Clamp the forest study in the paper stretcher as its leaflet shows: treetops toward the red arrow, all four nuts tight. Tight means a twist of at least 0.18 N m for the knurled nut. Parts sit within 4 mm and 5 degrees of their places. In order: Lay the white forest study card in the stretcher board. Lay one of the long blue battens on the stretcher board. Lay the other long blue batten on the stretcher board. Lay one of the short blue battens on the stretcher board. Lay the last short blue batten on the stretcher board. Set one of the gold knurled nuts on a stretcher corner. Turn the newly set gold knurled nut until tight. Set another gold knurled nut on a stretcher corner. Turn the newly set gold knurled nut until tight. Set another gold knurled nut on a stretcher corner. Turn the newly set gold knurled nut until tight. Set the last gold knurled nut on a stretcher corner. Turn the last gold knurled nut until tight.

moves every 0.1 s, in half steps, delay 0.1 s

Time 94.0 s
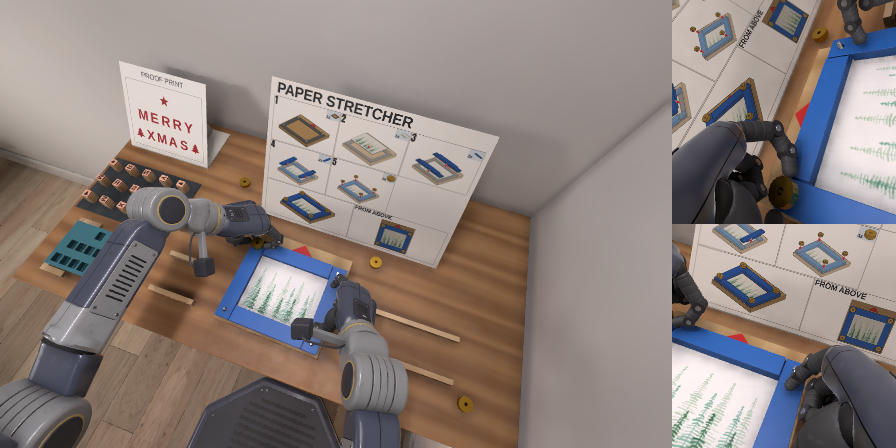C562 R501656287459590515536501593048t516504624i515590624m506543574r490540566l478539559e505613177 L464659320500600500410500457009t503470607i531437608m506455569r490458561l479460556e413616241

Lt514504500i487496500
Ri499499500 Lt511502500
Lt506498499i496503499
Lt502494499i500507499
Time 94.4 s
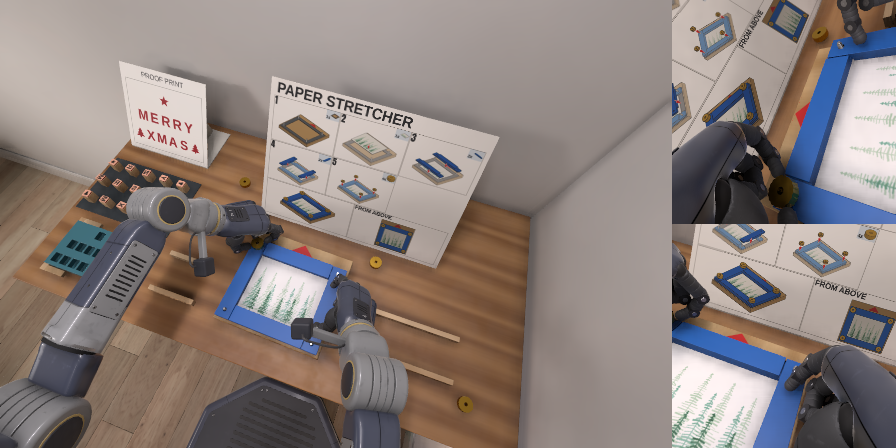C562 R501656287459590515536501593048t516504624i515590624m506543574r490540566l478539559e505613177 L464659320500600500410500457016t517474606i518432608m506455569r490458561l479460556e412616241

Lt500492498i501509498
Ri499498500 Lt498493499
Lt497494499i501507498
Lt496494498i502507498
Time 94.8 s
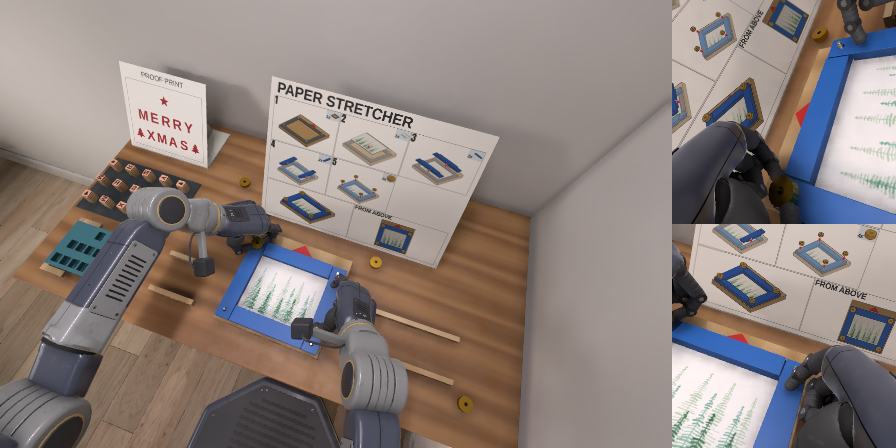C562 R501656287459590515536501593048t516504624i515590624m506543574r490540566l478539559e505613177 L464659320500600500410500457011t519471606i518436608m506455569r490458561l479460556e412616241

Lt496493498i504507498
Lt496492498i505508498
Lt496491498i505508497
Lt496491498i503508497
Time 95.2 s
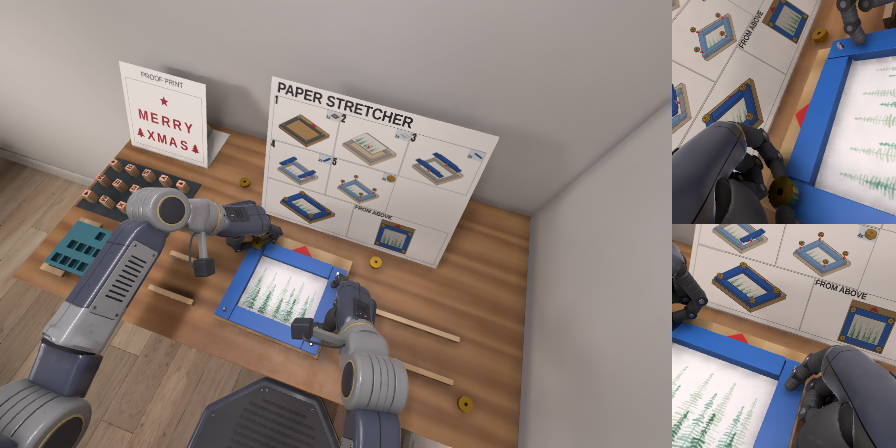C562 R501656287459590515536501593048t516504624i515590624m506543574r490540566l478539559e505613177 L464659320500600500410500457010t513471607i522436609m506455569r490458561l479460556e412616241

Lt497491498i501508497
Ri499497501 Lt499491498
Lt497499500i503501500
Lt496502500i504498500
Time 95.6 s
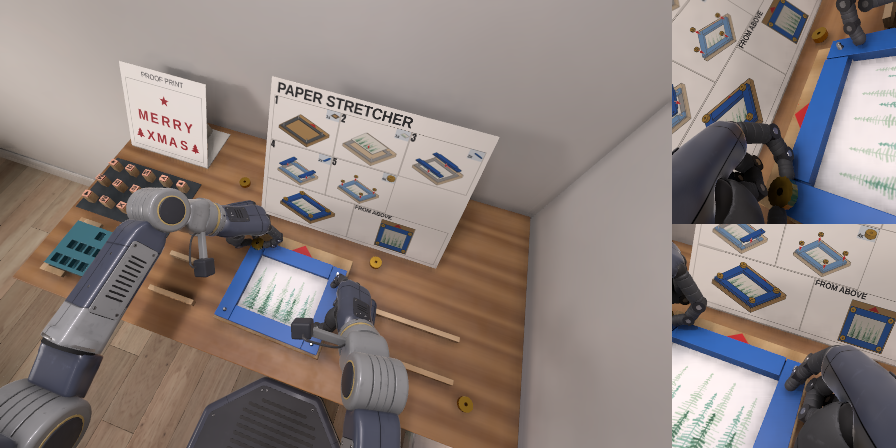C562 R501656287459590515536501593048t516504624i515590624m506543574r490540566l478539559e505613177 L464659320500600500410500457006t507467607i528439608m506455569r490458561l479460556e412616241

Lt496504500i503497500
Ri500497500 Lt501504500i498496500
Rt497499499 Lt508504500i492495500
Lt514504500i488495500
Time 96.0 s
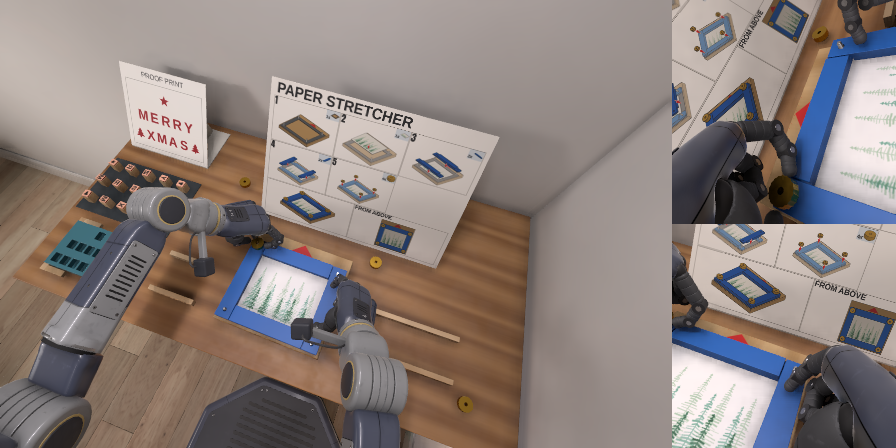C562 R501656288460590515536500593048t516503624i515589624m506543574r490540566l478539559e505613177 L464659320500600500410500457010t503470607i531436608m506455569r490458561l479460556e412616241

Lt513503500i489497500
Rt497500500 Lt508500499i494501499
Rt497501500 Lt503495499i498506499
Lt501492498i501509498
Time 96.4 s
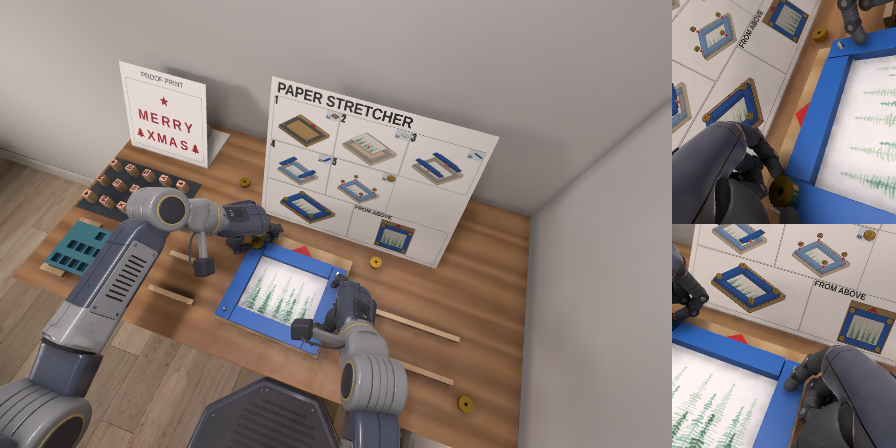C562 R501656287460590516536500593049t516503623i515589624m506543574r490540566l478539559e505613177 L464659320500600500410500457016t518474607i518432608m506455569r490458561l479460556e413616241

Ri499497500 Lt498493498i501508498
Rt497501501 Li501507498
Lt498494498i502507498
Rt497501501 Lt497493498i503507498
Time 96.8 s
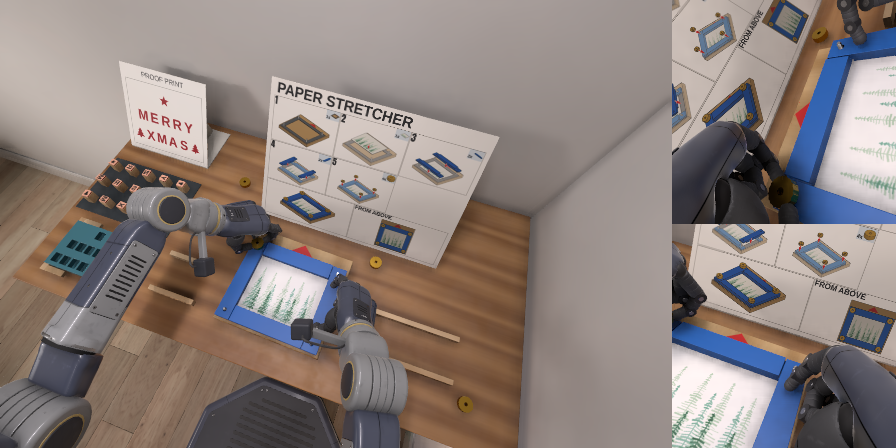C562 R501656287460590515536500593048t517503623i515590624m506543574r490540566l478539559e505613177 L464659320500600500410500457011t517471606i518436608m506455569r490458561l479460556e412616241

Lt495493498i504507497
Rt497501500 Lt495492498i505508497
Lt495491498
Lt497491498i503509498
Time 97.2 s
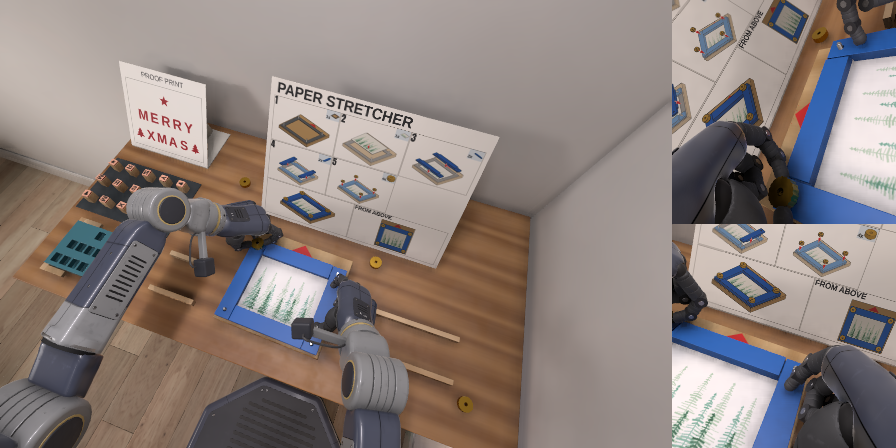C562 R501656287459590515536501593048t517504624i515590624m506543574r490540566l478539559e505613177 L464659320500600500410500457009t511470607i524437608m506455569r490458561l479460556e412616241

Rt497501500 Lt498491498
Lt497498500i503503500
Lt496501499i503499499
Ri499496501 Lt496503499i503497499
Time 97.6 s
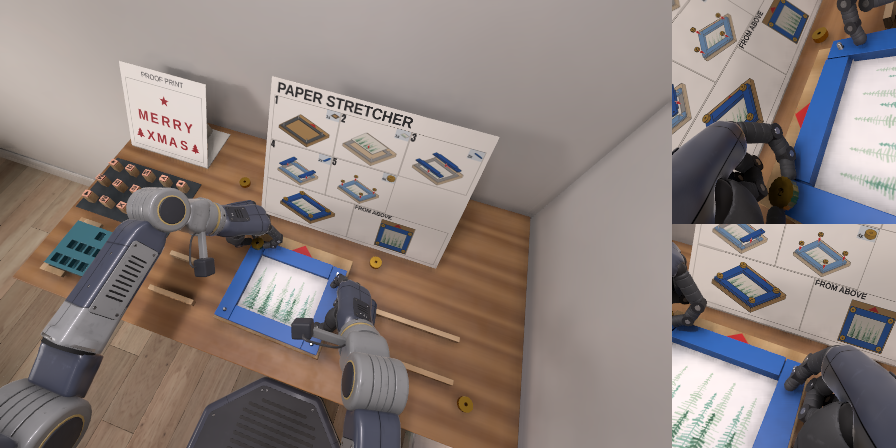C562 R501656287459590515536501593048t517504624i515590624m506543574r490540566l478539559e505613177 L464659320500600500410500457006t506468607i529439609m506455569r490458561l479460556e412616241

Lt499503499i500496499
Lt506504500i495495500
Lt512504500i489495500
Rt497502500i499496500 Lt514504500i487496500
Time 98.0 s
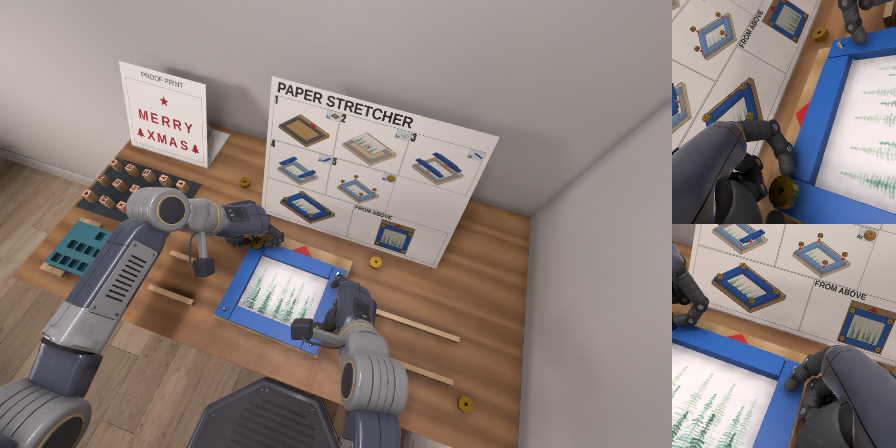C562 R501656287460590515536500593048t516503624i515589625m506543574r490540566l478539559e505613177 L464659320500600500410500457012t507471606i528434608m506455569r490458561l479460556e412616241

Lt510501500i492500500
Lt505497500i497504500
Lt501493499i500508499
Ri499496500 Lt500492498i501509498
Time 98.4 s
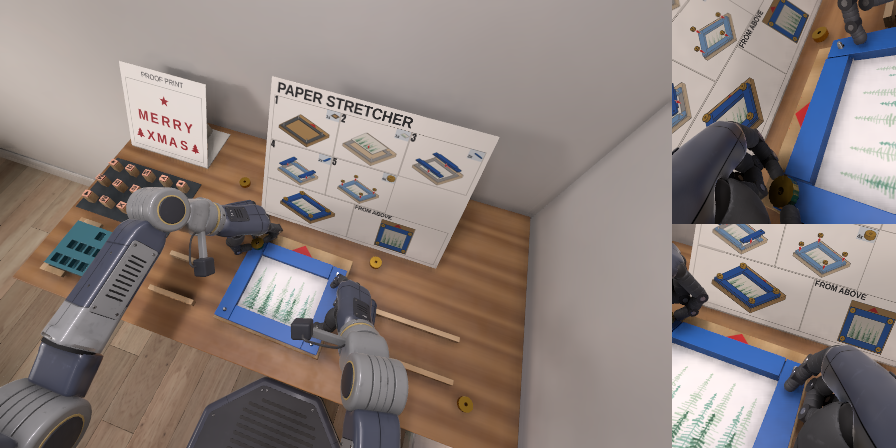C562 R501656287460590515536500593048t516503624i515589624m506543574r490540566l478539559e505613177 L464659320500600500410500457013t519473606i518434608m506455569r490458561l479460556e413616241

Lt498493499
Lt498494498
Lt497494498i503507497
Rt497503500 Lt496493497i504507497
Lt496492498i505508497
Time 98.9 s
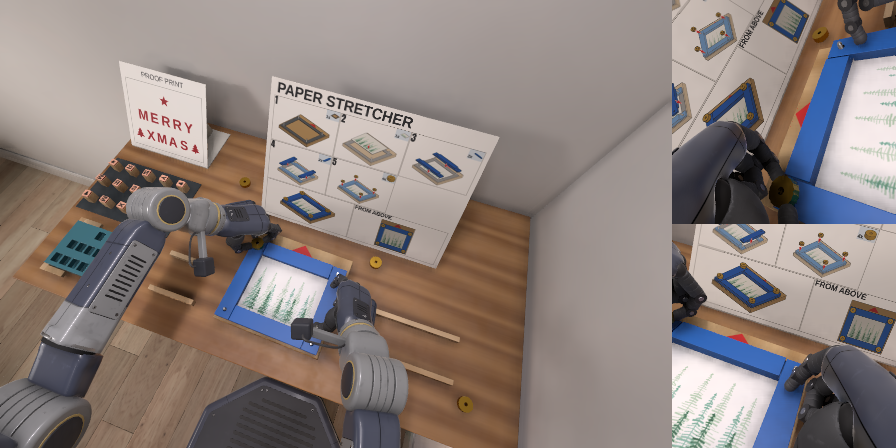C562 R501656287460590515536500593048t516504624i515590624m506543574r490540566l478539559e505613177 L464659320500600500410500457011t516471607i518436609m506455569r490458561l479460556e412616241

Lt495491498i504508497
Ri499495500 Li503509497
Lt498491498i502509497
Rt497504500
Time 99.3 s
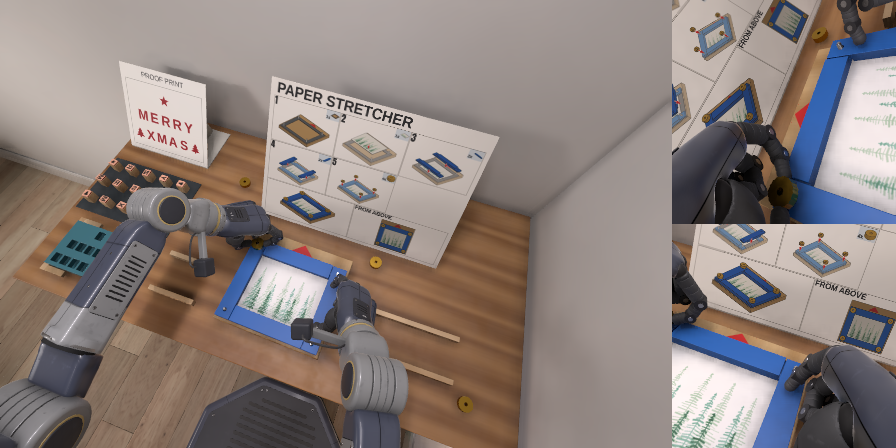C562 R501656287460590515536500593048t516504624i515590624m506543574r490540566l478539559e505613177 L464659320500600500410500457008t509469606i526438608m506455569r490458561l479460556e412616241

Lt496500500i502500500
Lt495503500i502497500
Lt497504500
Rt498505499 Lt503504500i497495500
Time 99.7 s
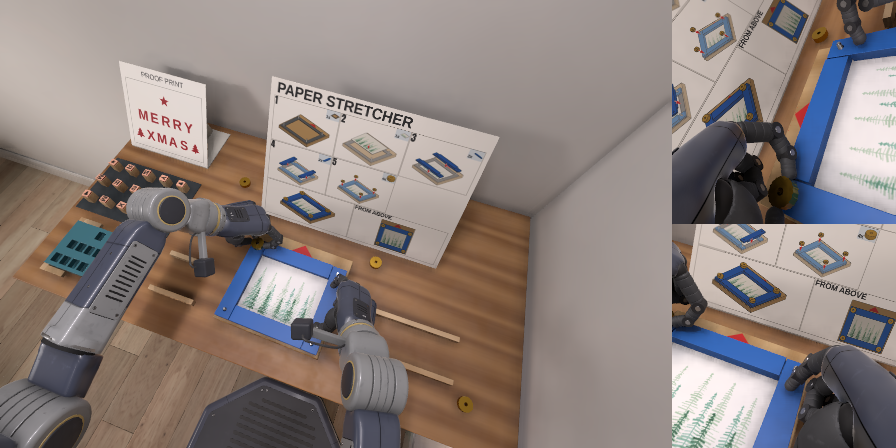C562 R501656287459590515536500593048t516504624i515590624m506543574r490540566l478539559e505613177 L464659320500600500410500457007t504468606i530438608m506455569r490458561l479460556e412616241

Ri500494500 Lt510504500i491494500
Lt514504500i487495500
Lt512502500i490498500
R497516494496500500500t497503500 Lt507499499i495503499
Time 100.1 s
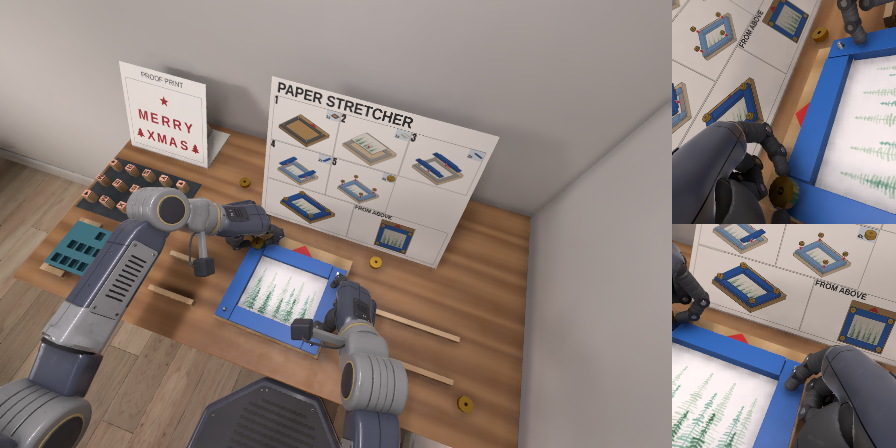C562 R501656287460590515536500593045t517506623i515590624m506543574r490540566l478539559e505613177 L464659320500600500410500457015t512473606i522432608m506455569r490458561l479460556e413616241

Rt498503500 Lt503495499i500507499
Lt500492498i501509498
Rt497503501i499494501 Lt498493499i501508498
hold
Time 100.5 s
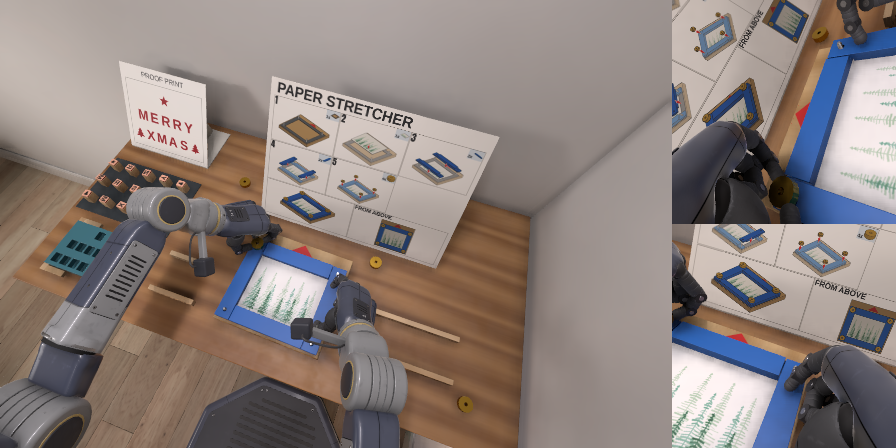C562 R501656287460590515536500593045t517507623i515589624m506543574r490540566l478539559e505613177 L464659320500600500410500457012t519472606i518435608m506455569r490458561l479460556e413616241

Lt497494498i502507497
Rt497504500 Lt497493498i504507498
Rt497503500i499495500 Lt496493498i505507498
Lt495492498i504508497
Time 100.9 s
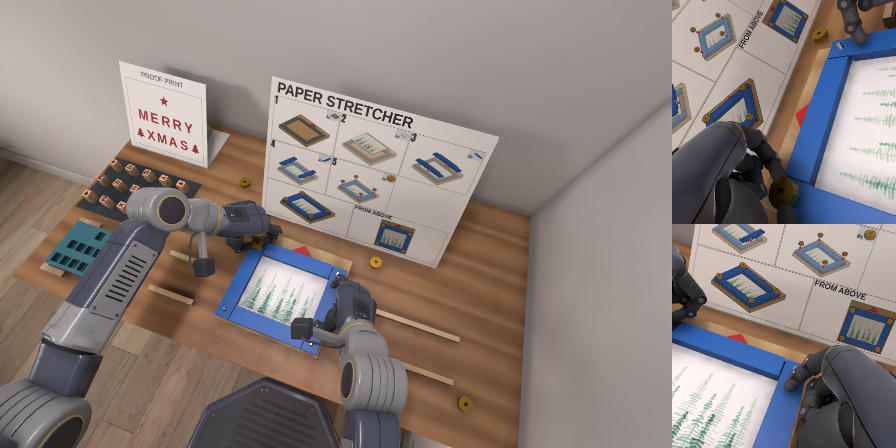C562 R501656287460590515536500593044t517507624i515589624m506543574r490540566l478539559e505613177 L464659320500600500410500457011t515471607i520436609m506455569r490458561l479460556e412616241

Lt495491498i503509497
Lt496491498i502509497
Lt498491498i501509497
Lt497499500i503502500
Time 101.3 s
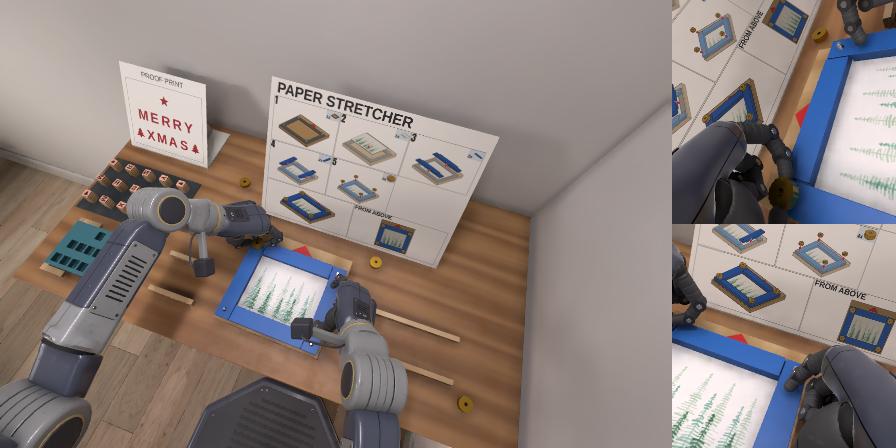C562 R501656287460590515536500593044t517507624i515589624m506543574r490540566l478539559e505613177 L464659320500600500410500457006t507468607i527439608m506455569r490458561l479460556e412616241

Lt496502500i503498500
Rt498502499 Lt497503500
Lt501504499i500496499
Lt508504500i494495500
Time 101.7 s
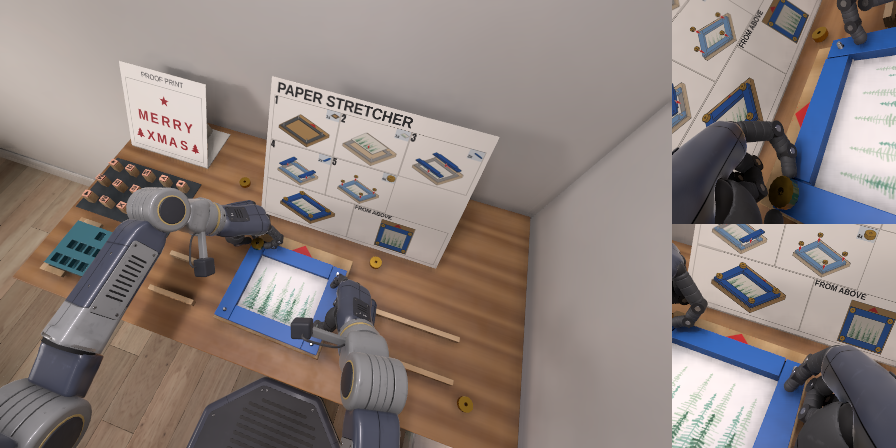C562 R501656288460590515536500593044t517507623i515589624m506543574r490540566l478539559e505613177 L464659320500600500410500457008t503469607i531437608m506455569r490458561l479460556e412616241

Ri499496500 Lt513504500i489494500
R497516492 Lt513503500i488496500
Rt497502500 Lt508500499i492500499
Lt503496499i497506499
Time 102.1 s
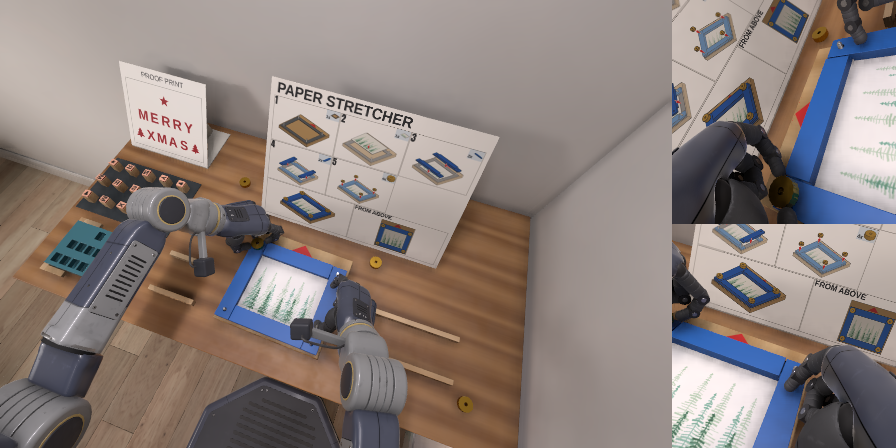C562 R501656287460590515536500593044t517507623i515589624m506543574r490540566l478539559e505613177 L464659320500600500410500457016t517474606i519431608m506455569r490458561l479460556e412616241

Rt497502501 Lt501493499i500509499
Rt497503501i499496501 Lt499493499i501509499
Li501507498
Lt498494498i502507497
Rt497502500 Lt497493498i503507497
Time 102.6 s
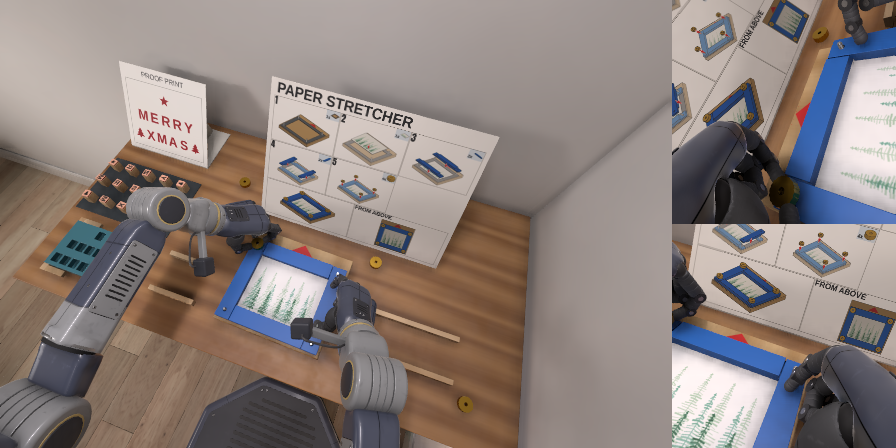C562 R501656287460590515536500593044t517508624i515589624m506543574r490540566l478539559e505613177 L464659320500600500410500457011t518471607i517436609m506455569r490458561l479460556e413616241

Ri499496500 Lt496493498i504507497
Rt497501500 Lt496492498i505508497
Lt496491498i504508497
Lt496491498i503509497
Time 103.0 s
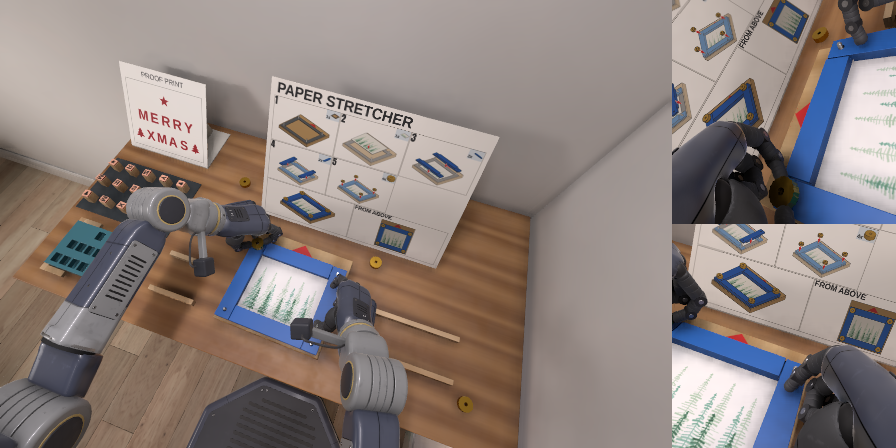C562 R501656287460590515536500593043t517508624i515589624m506543574r490540566l478539559e505613177 L464659320500600500410500457010t513471607i522436609m506455569r490458561l479460556e413616241

Lt498491498
Rt497500500 Lt497498500i503503500
Lt497501500i503500500
Ri499497500 Lt496503500i503497500
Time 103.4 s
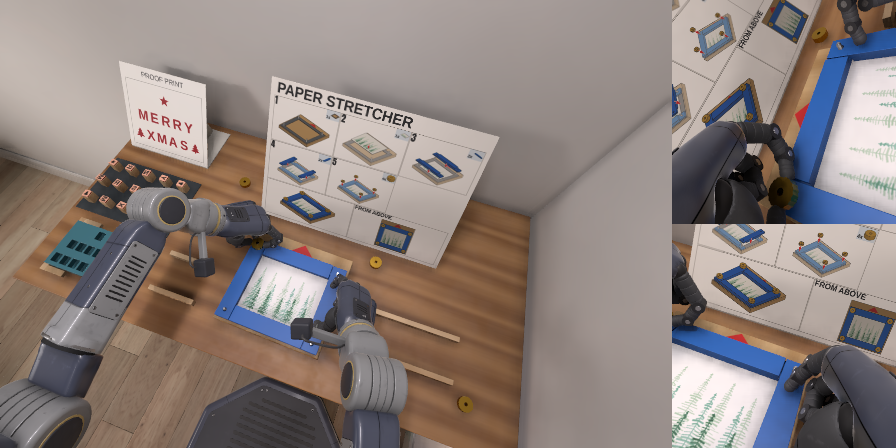C562 R501656287460590515536500593044t517508624i515589624m506543574r490540566l478539559e505613177 L464659320500600500410500457005t506467607i528439608m506455569r490458561l479460556e412616241

Lt498503499
Lt504504500i496495500
Rt497500500 Lt511504500i490495500
Lt514504500i486496500
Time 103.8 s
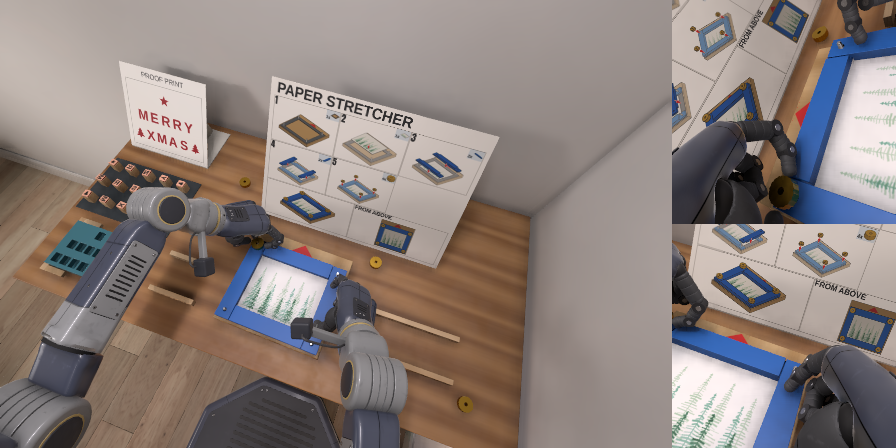C562 R501656288460590515536500593044t517507624i515589624m506543574r490540566l478539559e505613177 L464659320500600500410500457011t504471606i530436609m506455569r490458561l479460556e412616241

Lt511501500i491499500
Rt497499500 Lt506498499i496503499
Lt502494499i500507498
Rt497499499 Lt500492498i501509498
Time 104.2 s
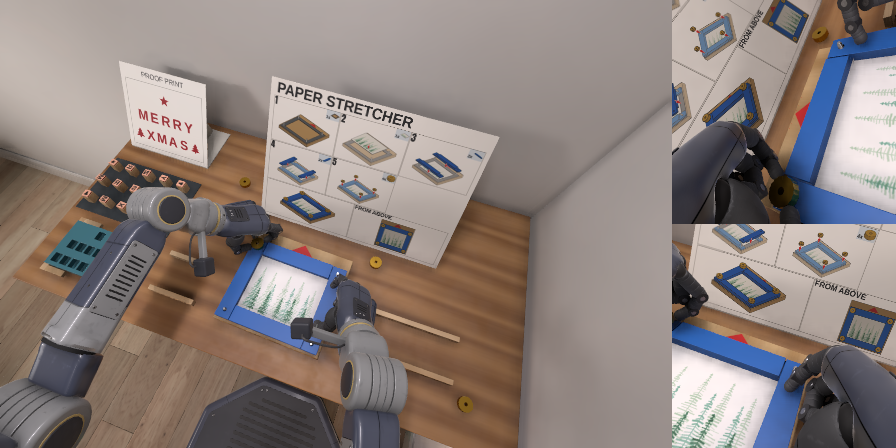C562 R501656288460590515536500593044t517507624i515589624m506543574r490540566l478539559e505613177 L464659320500600500410500457015t518473606i518433608m506455569r490458561l479460556e413616241

Lt498493499
Ri499498500 Li501507498
Rt496499500 Lt497494498i502507497
Lt496493497i504507497
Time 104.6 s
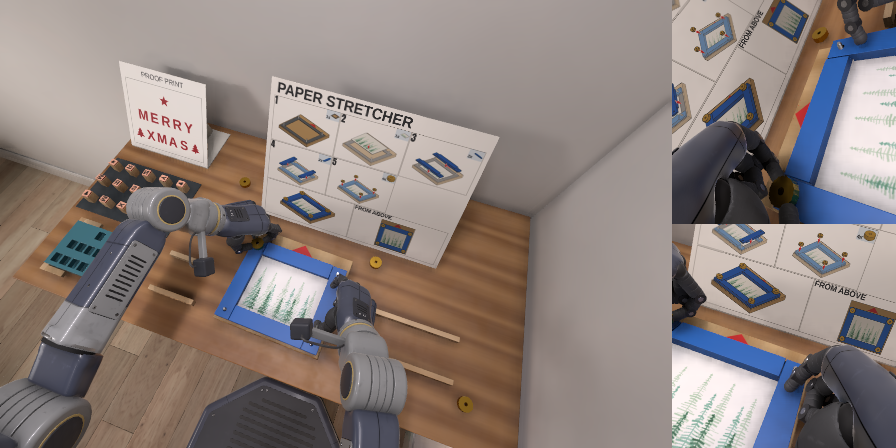C562 R501656288460590516536500593044t516507623i515589624m506543574r490540566l478539559e505613177 L464659320500600500410500457011t517471607i518436609m506455569r490458561l479460556e413616241

Lt495493497i505508497
Lt495492498i505508497
Lt496491498i503509497
Lt497491498i502509497
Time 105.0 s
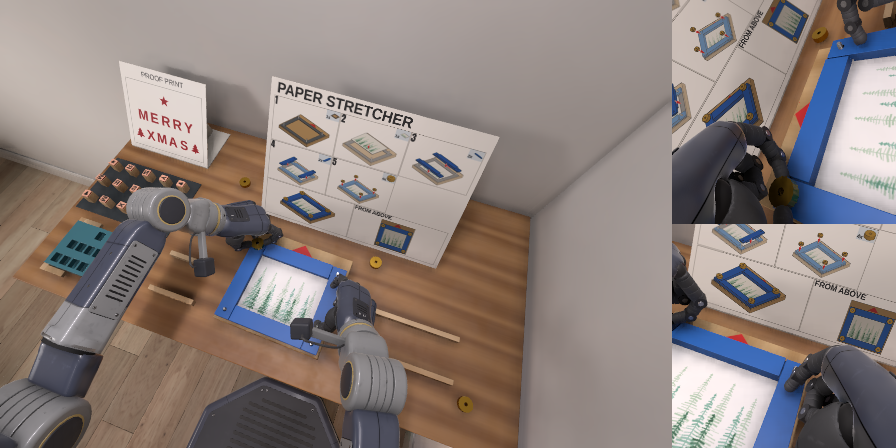C562 R501656288460590515536500593044t516507623i515589624m506543574r490540566l478539559e505613177 L464659320500600500410500457009t511470606i524437608m506455569r490458561l479460556e412616241

Lt499491498
Lt497499500i503501500
Ri499499500 Lt496502500i503498500
Rt496499501 Lt496504500i502497500
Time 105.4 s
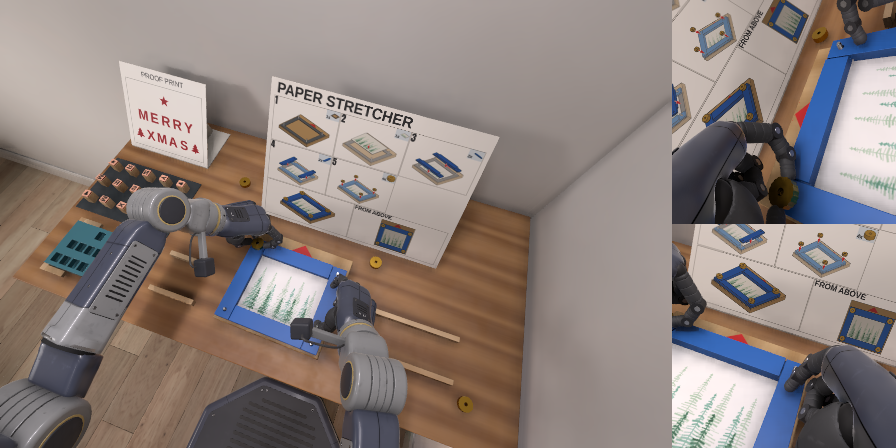C562 R501656288460590515536500593044t516507623i515589624m506543574r490540566l478539559e505613177 L464659320500600500410500457005t506467607i529439608m506455569r490458561l479460556e412616241

Lt501504500i498496500
Lt508504500i492495500
Ri500499500 Lt514504500i488495500
L500500498t513503500i489497500
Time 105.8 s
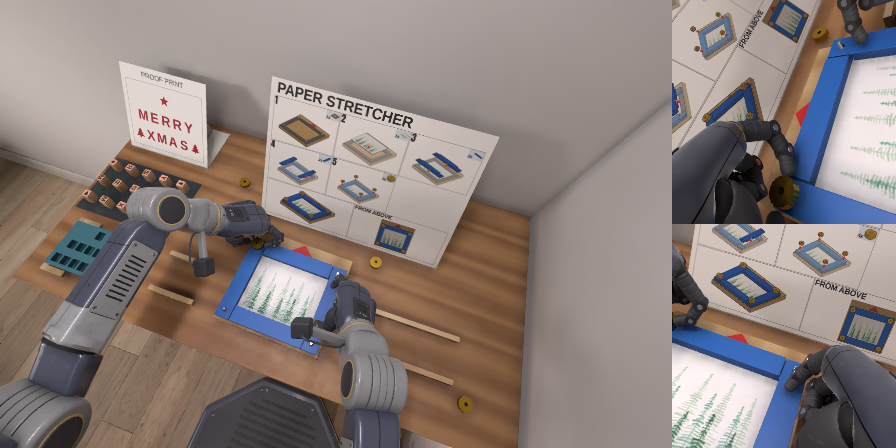C562 R501656287460590515536501593044t516508624i515589624m506543574r490540566l478539559e505613177 L464659320500600500410500457012t506471607i528434609m506455569r490458561l479460556e412616241

Rt496497500 Lt508500499i494501499
Lt503496499i498506499
Rt496496499 Lt501492498i501509498
Lt499492498i501508498
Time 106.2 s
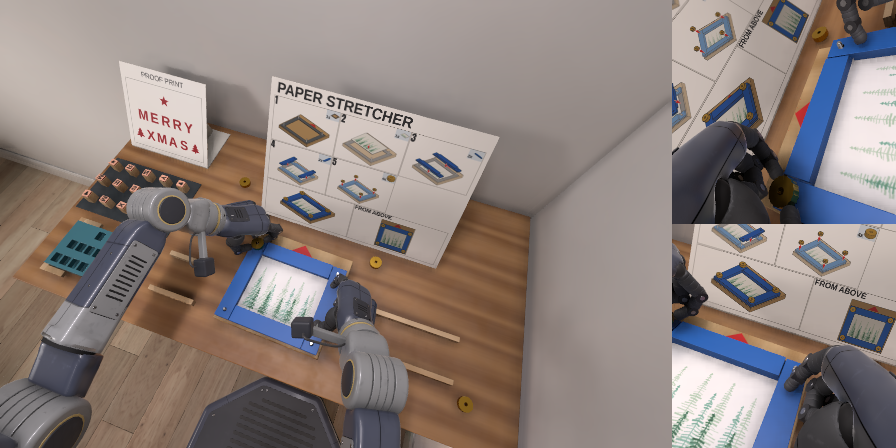C562 R501656287459590515536501593044t517508624i515589624m506543574r490540566l478539559e505614178 L464659320500600500410500457014t518473606i518434608m506455569r490458561l479460556e412616241

Rt496496499
Rt496496500 Lt498494499i502507498
Rt496495500i499499501 Lt496493498i503507497
Lt495493498i504508497
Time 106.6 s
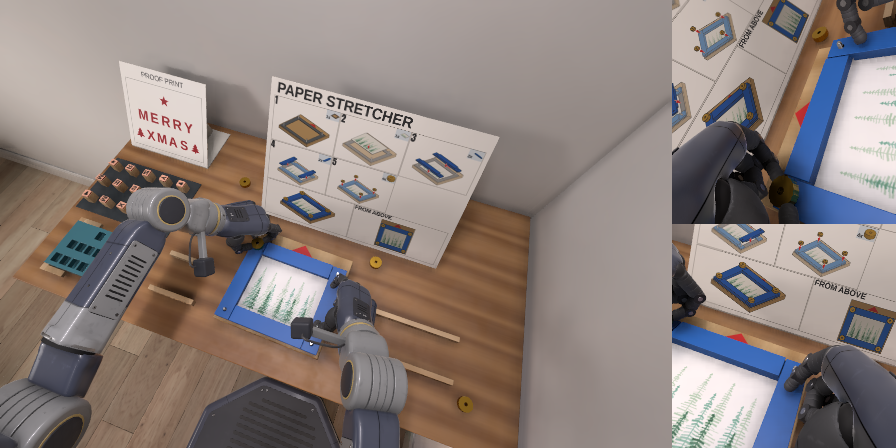C562 R501656288460590515536501593044t517507623i515589624m506543574r490540566l478539559e505613177 L464659320500600500410500457011t517471607i518435608m506455569r490458561l479460556e412616241

Lt495492497i504508497
Rt496496500 Lt496491498i504509498
Ri499500500 Lt497491498i503509497
Rt496495500 Lt499491498
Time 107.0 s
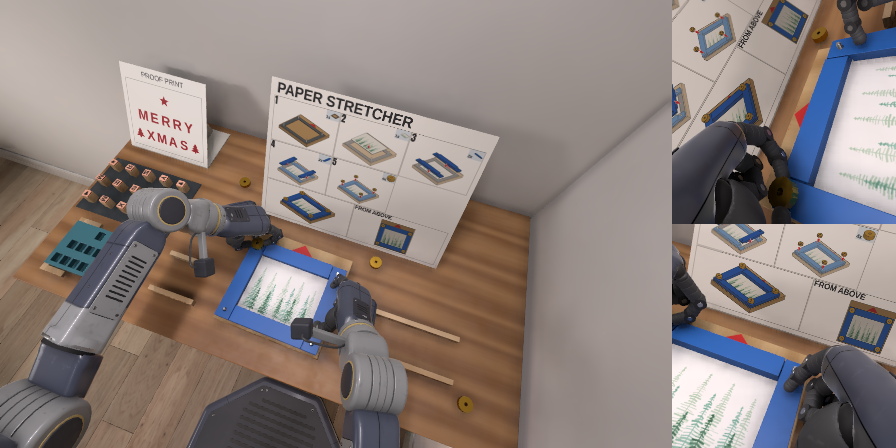C562 R501656288460590515536500593045t516506624i515588625m506543574r490540566l478539559e505613177 L464659320500600500410500457009t510470606i524437608m506455569r490458561l479460556e412616241

Lt497498500i503502500
Lt496501500i503499500
Rt497495499 Lt496503500i503497500
Ri499501499 Lt499503499i500496499
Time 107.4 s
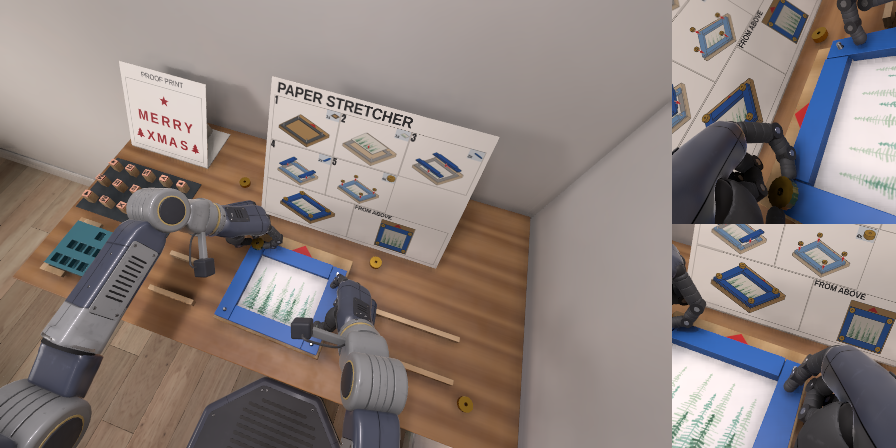C562 R501656288460590515536500593046t516505624i515589624m506543574r490540566l478539559e505613177 L464659320500600500410500457006t505468607i530439609m506455569r490458561l479460556e412616241

Ri498501499 Lt506504500i495495500
Rt495497500 Lt512504500i489495500
Ri498501500 Lt514504500i488496500
Lt510501500i492500500
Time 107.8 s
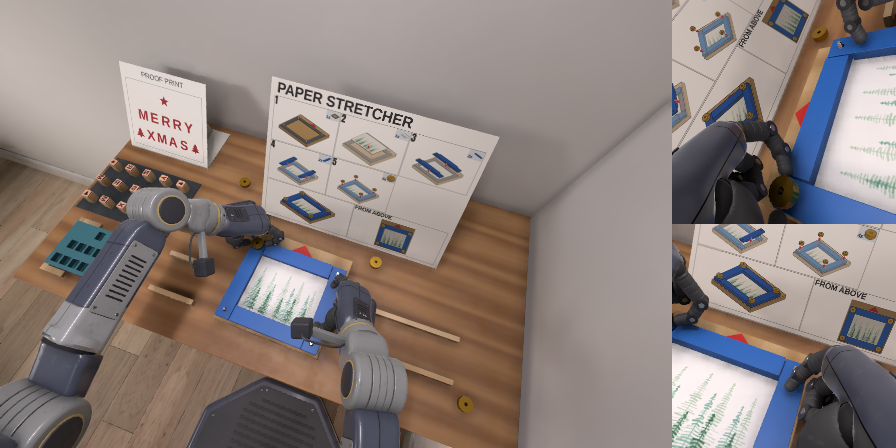C562 R501656288460590515536501593047t516504623i515589623m506543574r490540566l478539559e505613177 L464659320500600500410500457013t509472607i525433609m506455569r490458561l479460556e412616241

Rt496496500 Lt505497499i497504499
Lt501493498i500508498
Lt500492498i501509498
Lt498494499
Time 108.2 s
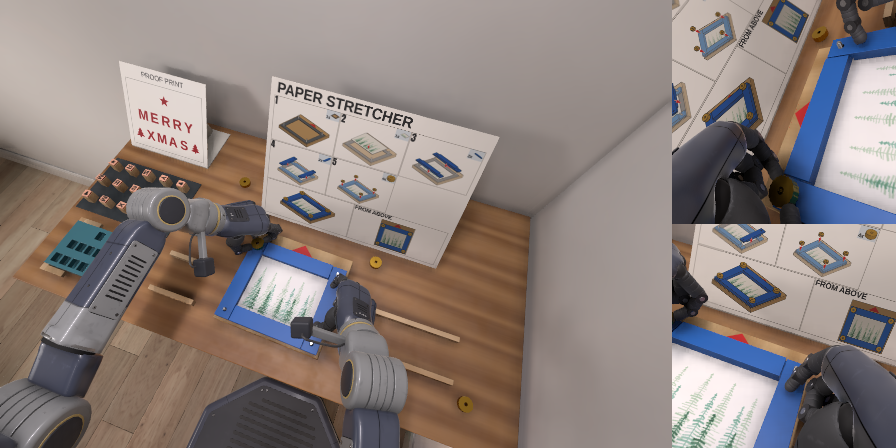C562 R501656288459590515536501593047t516504624i514589624m506543574r490540566l478539559e505614178 L464659320500600500410500457011t519471606i518435608m506455569r490458561l479460556e412616241

Lt498494499
Rt497495499i500501501 Lt497494498i503507497
Lt496493498i504507497
Lt495493498i505508497
Rt496498499 Lt495492498i504508497
